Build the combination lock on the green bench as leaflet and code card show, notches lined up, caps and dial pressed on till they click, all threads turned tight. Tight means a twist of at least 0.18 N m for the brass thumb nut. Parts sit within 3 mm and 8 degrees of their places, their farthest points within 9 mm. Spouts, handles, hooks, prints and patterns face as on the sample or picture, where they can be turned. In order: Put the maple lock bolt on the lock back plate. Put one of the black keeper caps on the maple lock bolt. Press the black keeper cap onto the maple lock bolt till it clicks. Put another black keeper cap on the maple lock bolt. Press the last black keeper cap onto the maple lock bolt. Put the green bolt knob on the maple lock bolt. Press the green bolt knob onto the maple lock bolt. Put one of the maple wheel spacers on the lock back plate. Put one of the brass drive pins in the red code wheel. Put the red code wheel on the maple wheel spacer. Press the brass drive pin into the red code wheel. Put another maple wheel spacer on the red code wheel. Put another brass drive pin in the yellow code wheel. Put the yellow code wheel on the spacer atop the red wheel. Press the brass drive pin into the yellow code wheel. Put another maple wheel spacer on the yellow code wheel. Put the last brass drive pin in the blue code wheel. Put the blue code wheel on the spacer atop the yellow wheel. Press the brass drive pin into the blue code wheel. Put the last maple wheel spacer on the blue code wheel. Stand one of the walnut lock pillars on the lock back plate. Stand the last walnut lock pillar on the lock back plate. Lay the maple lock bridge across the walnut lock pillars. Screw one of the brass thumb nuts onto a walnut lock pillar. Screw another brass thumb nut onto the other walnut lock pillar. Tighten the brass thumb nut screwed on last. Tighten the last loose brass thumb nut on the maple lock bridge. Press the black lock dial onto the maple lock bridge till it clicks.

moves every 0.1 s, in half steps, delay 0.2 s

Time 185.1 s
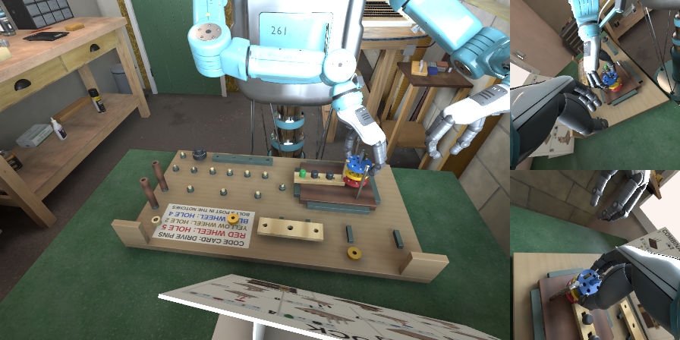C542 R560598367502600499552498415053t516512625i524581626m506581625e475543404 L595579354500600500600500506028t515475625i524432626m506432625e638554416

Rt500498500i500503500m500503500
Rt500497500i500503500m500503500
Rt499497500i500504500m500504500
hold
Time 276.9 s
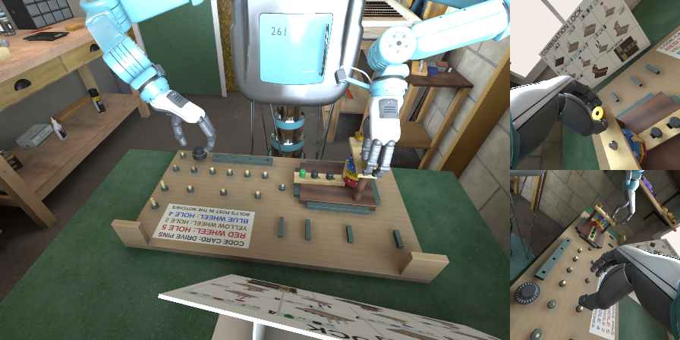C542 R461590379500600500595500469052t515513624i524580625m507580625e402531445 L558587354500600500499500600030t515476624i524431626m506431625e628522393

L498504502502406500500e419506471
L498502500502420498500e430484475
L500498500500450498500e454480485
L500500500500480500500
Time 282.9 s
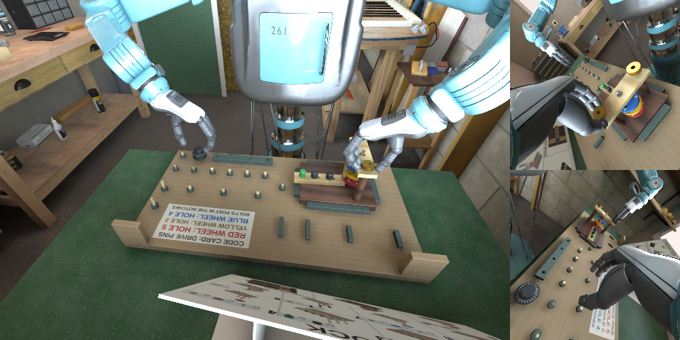C542 R461590379500600500595500469052t515513624i524580625m507580625e402530445 L558588353501600499596499472027t515474624i523433625m506432625e627520392

L500500500500430500500t500501500
L500500500500438502500
L498500502500444502500e505480505
L498500502500446502500e507510507
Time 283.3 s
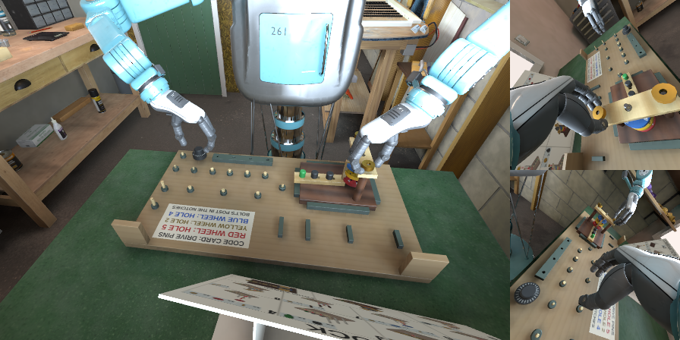C542 R461590379500600500595500469052t515513624i524580625m507580625e402531445 L558588353501600499595499530029t515475624i523431626m506431625e635511397

L498500500500440500500e516544511
L500500500500424500500e510564508
L502502498500408500500i501499500
L501496494498400500500
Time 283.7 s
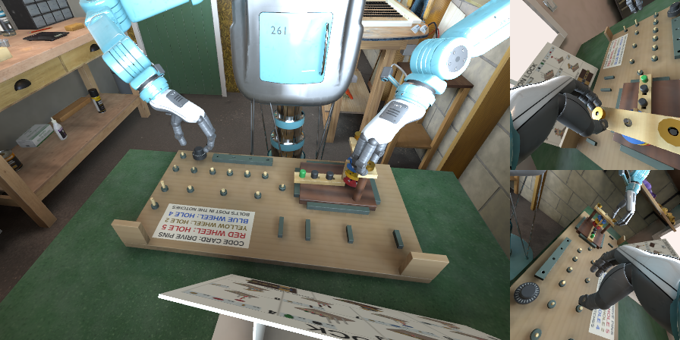C542 R461589379500600500595500469052t515513624i524580625m507580625e402530445 L558587354500600500579500562029t515475624i523431626m506431625e637512399

L497498496498396500500
L498500498498392500500e430524455
L498500500498392500500e415514452
L500500500500392498500e406512456
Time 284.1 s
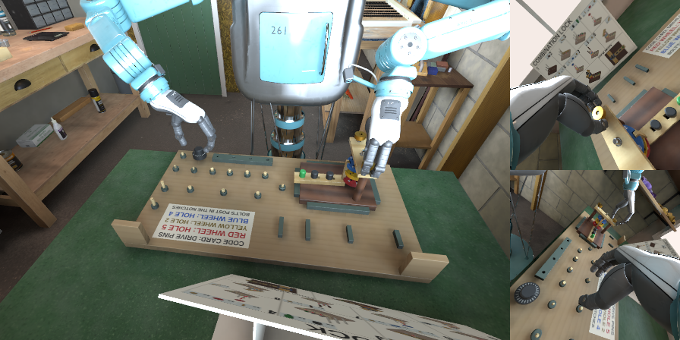C542 R461590379500600500595500469052t515513624i524580625m507580625e402530445 L558588354500600500524499597030t515475624i524431626m506431625e631522395

L500500500502396498500e409512465
L498500500502410500500e421496473
L498502500500430498500e436480478
L500500500500460498500
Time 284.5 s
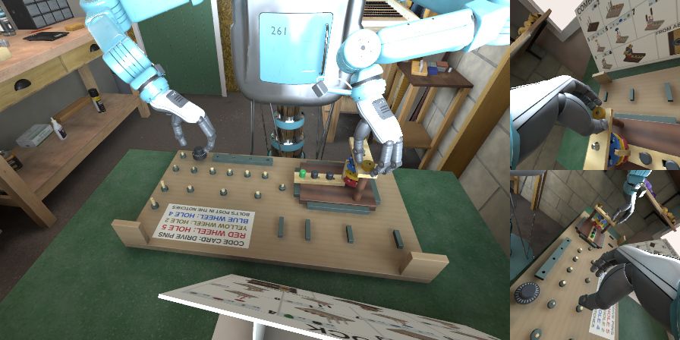C542 R461590379500600500595500469052t515513624i524580625m507580625e402530445 L558587354499600500448500585030t515475624i524431626m506431625e614525387

hold
hold
hold
Lt500498501i500504500m500503501e498488498
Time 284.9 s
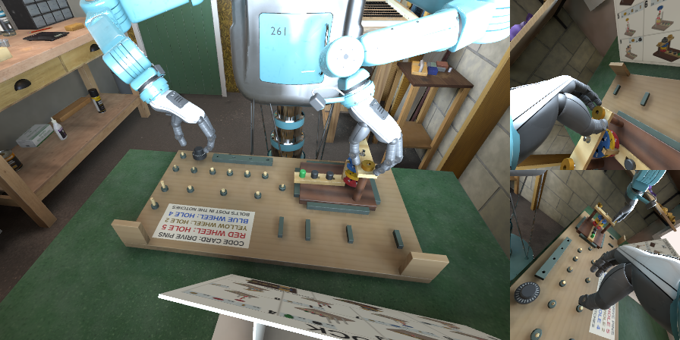C542 R461590379500600500595500469052t515513624i524580625m507580625e402531445 L557588354500600500417500556030t515475624i524431626m506431625e605523384

L500500498500502500500t500497501i500506500m500504501
Lt500496500m500505500e498484498
L500500500500502500500t500495500i500505500m500506500
L498500500500504500500t500496499i499502499m500503499
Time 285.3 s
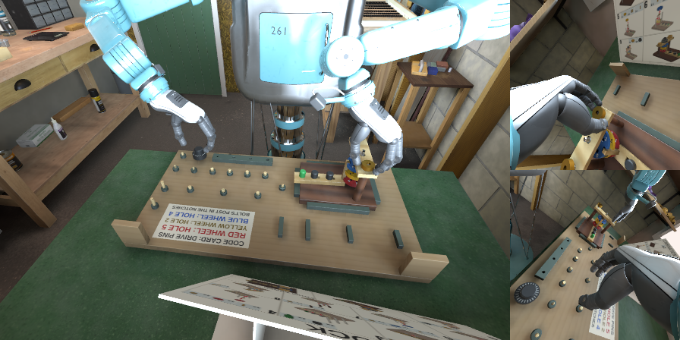C542 R461590379500600500595500469052t515513624i524580625m507580625e402530445 L557587354500600500418500557028t515475624i524432626m506432626e605521384

L498500500500512500500t501485496i498507498m500507497
L500500500500546500500t502475491i498512496m499513494e532480506
L500500500500584500500t502475490i498513495m499514493
L500500500500604500500t502477492i498512496m499513495
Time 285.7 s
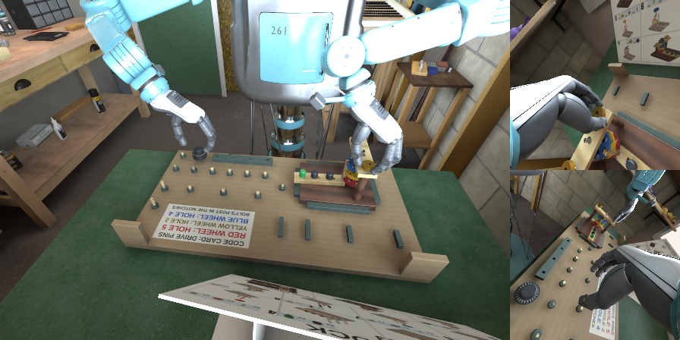C542 R461590379500600500595500469052t515513624i524580625m507580625e402530445 L558588354500600500420500560020t515470624i524436625m506435626e605520384

L500500500500606500500
L502500500500606500500t502476491
L502500500500608500500t501477491e583484547
L502500500500608500500t500478493i499510497m501510496
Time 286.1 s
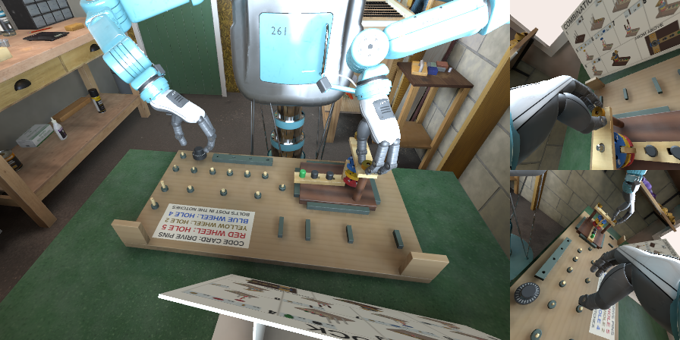C542 R461590379500600500595500469052t515513624i524580625m507580625e402531445 L558588354500600500467500595017t516469624i524438625m505436625e620515388

L500500500502604500500t500480493e547470533
L500500500502584500500t500481494i499509497
L500500498500564502500t500483494m500509496e503464505
L500500500500554502500t499484495i498508498
